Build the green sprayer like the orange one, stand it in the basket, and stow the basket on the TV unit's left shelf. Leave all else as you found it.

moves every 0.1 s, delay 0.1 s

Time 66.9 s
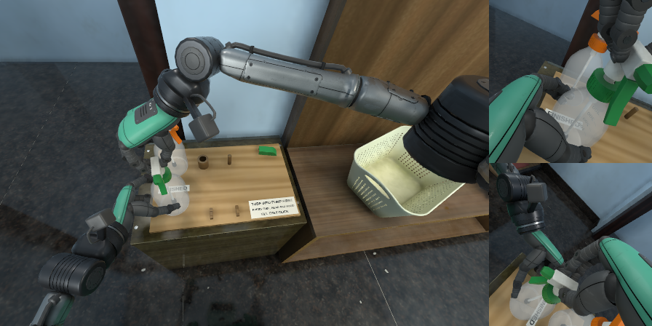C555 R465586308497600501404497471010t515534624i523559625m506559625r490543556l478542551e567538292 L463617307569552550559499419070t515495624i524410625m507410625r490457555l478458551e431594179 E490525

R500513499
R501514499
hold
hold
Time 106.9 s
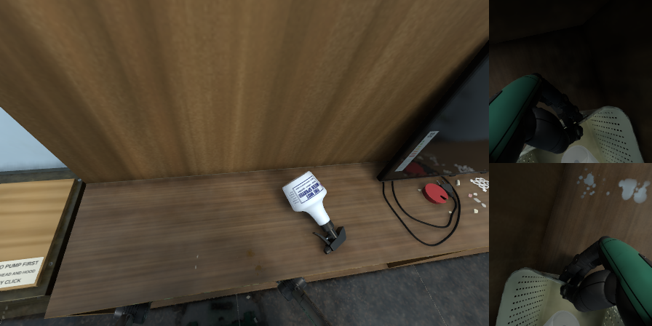C555 R531699297428547552566568530000t514539624i523552626m506551624r490543556l478542551e567598211 L454698288557545569570429488001t515467624i523452625m506450624r490457556l478458551e442599193 E490525

hold
hold
R500500500500500500500 L500500500
R500501500 L500501500
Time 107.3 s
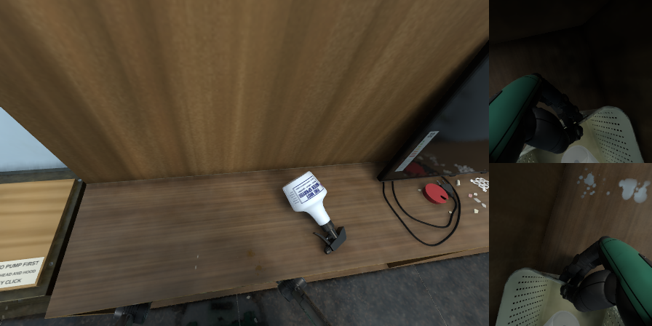C555 R531699298428547552567568530000t514539624i523552626m506551624r490543556l478542551e566598211 L454698288557545569570429488001t515467624i523452625m506450624r490457556l478458551e442599193 E490525

R499503501 L499504500
R498505502 L498505500
R498505502 L498505500
R498505501 L498505499
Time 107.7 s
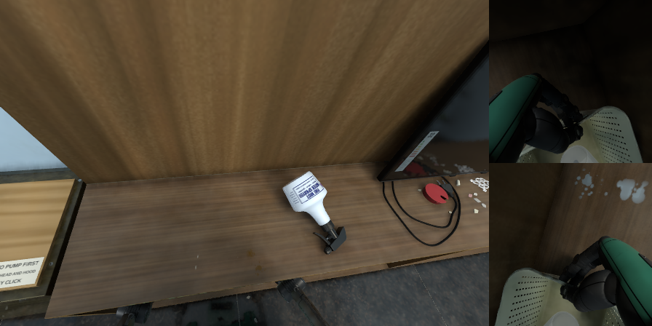C555 R531701297429547552567568530000t514539624i523552626m506551624r490543556l478542551e564599213 L454700288557545569570429488001t515467624i523452625m506450624r490457556l478458551e443599195 E490525

R498504502 L499505500
R498504502 L499506500
R498505502 L498506500
R498506501 L498505500t503479492
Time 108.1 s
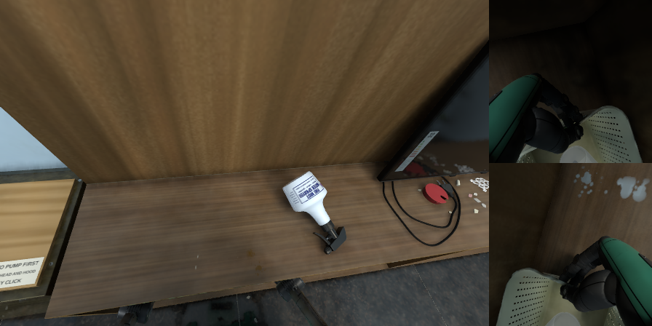C555 R531704298429547552567568530000t515539624i523552626m506551624r490543556l478542551e562599215 L455702288557545569570429488001t516467624i523452625m506451623r490457556l478458551e444599198 E490525

R500499500500500500500i497486494m501500500 L500499500
R499498499 L500498499t502479492i498508496m499505497
R498499500500499501500 L499499499
Ri500487494
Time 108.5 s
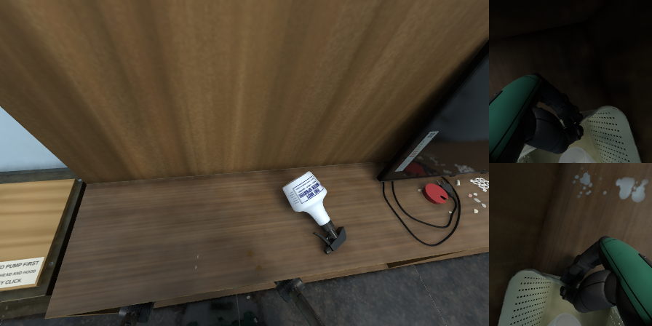C555 R531703298430548553568567529000t514538624i520552626m506551624r490543556l478542551e562599214 L455702288557545569570429488001t516467624i524452625m505451623r490457556l478458551e444599198 E490525

hold
hold
R500499500500500500500 L500500500500500500500
hold
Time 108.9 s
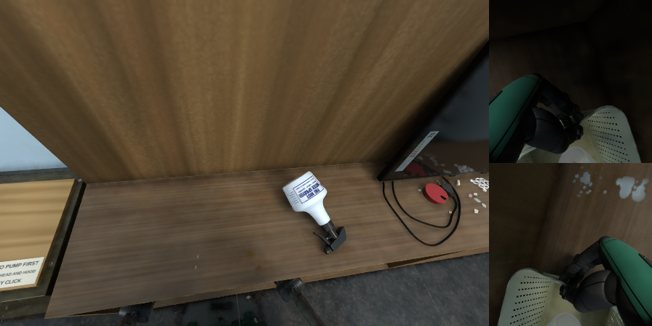C555 R532704297430548553568567529000t515539624i523552625m507551624r490543556l478542551e561599213 L455702288557545569570429489000t516467624i525451625m505451623r490457556l478458551e444599198 E490525

hold
hold
R497500503500499502500t504518493i498489495 L497499500t501484495i497507497m500504498
R496500503500498503500t501507498i499496498 L496499499501501500500t500494498i499503499m500502499
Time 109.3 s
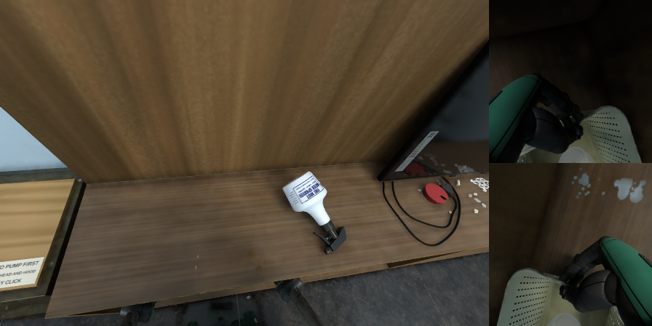C555 R532704297430548553568567529000t515539624i523552625m507551624r490543556l478542551e562599214 L455702288557545569570429489001t516467624i525451625m505451623r490457556l478458551e444599198 E490525

R496499502t500499500i500501500m500501500 L496499499t500501500i500499500m500499500
Rt500499500m500502500 L497498500i500499500m500499500
R497498501t500499500i500502500m500502500 Lt501500500i500497500m500498500
Rt501499500i500502500m500503500 Lt501501500i500497500m500498500
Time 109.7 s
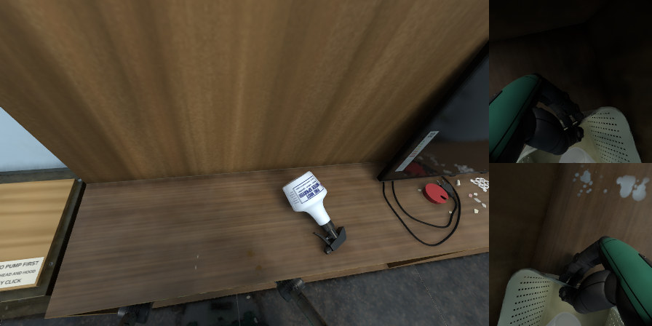C555 R531703298429547552567568530003t515536624i523554626m507553624r490543556l478542551e563599214 L454702288557545569570430488005t516469624i524450625m505449624r490457556l478458551e443599198 E490525

R498498501t501496500i500506500m500506500r500500501l500500501 L501499500t500504499i501493500m500493500r500500501l500500501
R499497499t500490500i500512500m500512501r500500503l501498503 L500498498t499510499i501484500m500485501r500503503
R505495490t500485500i500516500m500516501r500499503l500499503 L498496488t499514500i501480501m501481502r500502506l501502505
R511494479t500482500i500518500m500518501r500498506l501498505 L495494476t500516501i500479501m501480502r500501504l500501503
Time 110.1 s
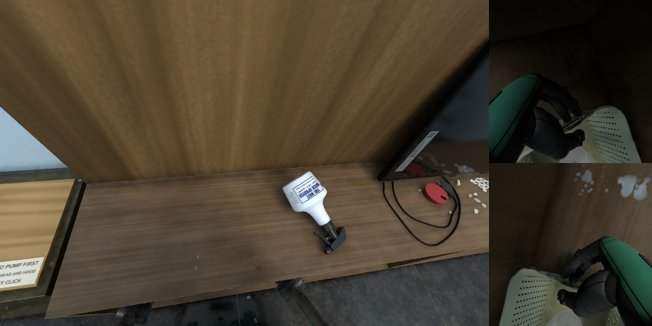C555 R532702296428547552566569530025t515526624i523566625m507565625r490542559l478540554e565599212 L454701286557545569570430488029t515479624i526434625m505434625r490459559l478459553e442599195 E490525

R514495470i501513500m500514500r500498505l500500503 L494494466t500510501i498486501r500500503l501503504
R517495466501500500500t500494500r500500504l500500503 L493495462t500503500i498493500r500500502l501502503
R519495465r500500502l500500502 L493495461t500498500r500500502
R519494465r500500502 L492494461t500498500m500499500r500500502
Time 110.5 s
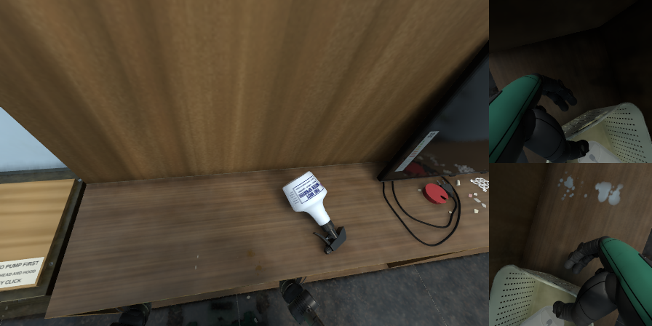C555 R539700282428547552566568530050t515514624i524579625m507579625r490541564l478540558e570595199 L451699271557545569570430488051t515487624i524421626m506422626r490459563l479462558e440596181 E490525

R520490467 L490490462r500500502l500499501
R521486469500500500500r500500501l501500501 L488486464r500500502
R522483470r500500501 L488483466l500499501
R523483471 L488482466l500500501
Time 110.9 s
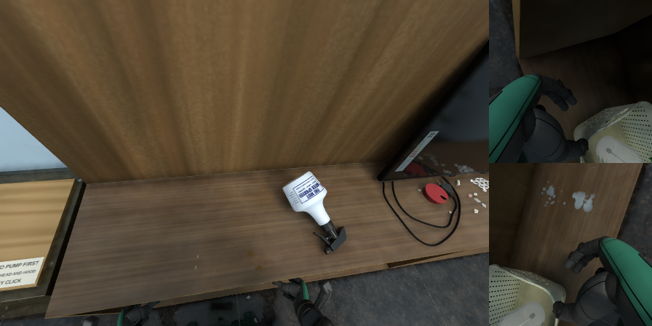C555 R548695268428547552567568530050t515514625i524579625m507579625r490540566l479540559e577588187 L446693255557545569570430488050t515486625i524421626m506421626r490460565l479461559e436589166 E490525

R521483473l500499501 L488483468
R518485477 L490485472
R511491486 L494491484
L497497495
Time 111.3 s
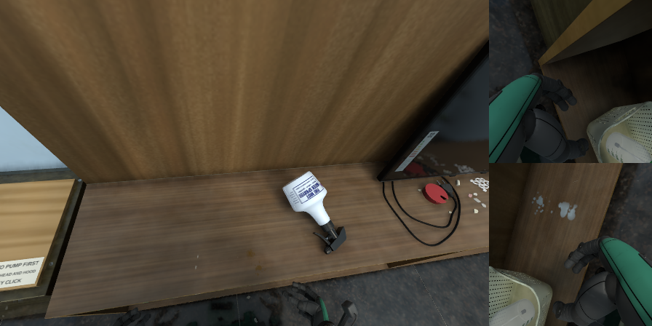C555 R555689259428547552566568530050t515514625i524579625m507579625r490540566l479539560e583581179 L442687243557545569570430488050t515486625i524421626m506421626r490460566l479461559e432581157 E490525

hold
hold
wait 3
R499500500
hold
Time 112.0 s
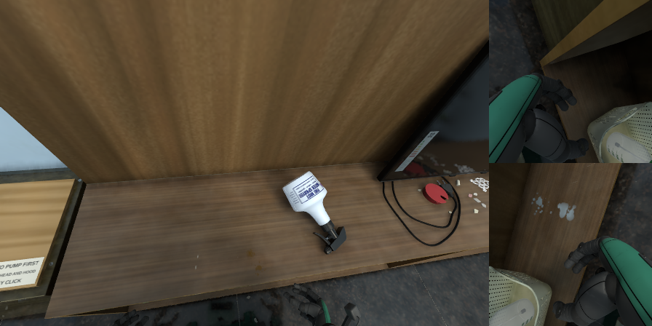C555 R555689259428547552566568530050t515514625i524579625m507579625r490540566l479539560e583581179 L442687243557545569570429488050t515486625i524421626m506421626r490460566l479461559e432581157 E490525

hold
hold
hold
hold
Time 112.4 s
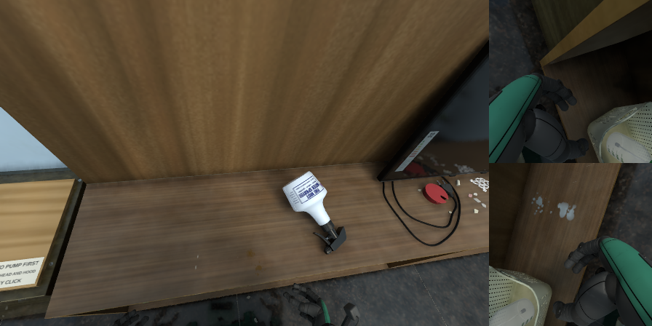C555 R555689259428547552566568530050t515514625i524579625m507579625r490540566l479539560e583581179 L442687243557545569570429488050t515486625i524421626m506421626r490460566l479461559e432581157 E490525

hold
hold
hold
hold
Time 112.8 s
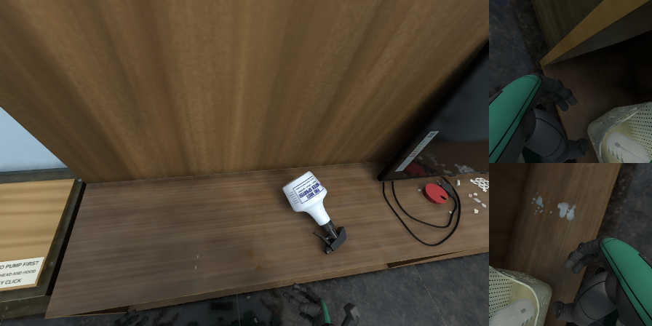C555 R555689259428547552566568530050t515514625i524579625m507579625r490540566l479539560e583581179 L442687243557545569570429488050t515486625i524421626m506421626r490460566l479461559e432581157 E490525

done
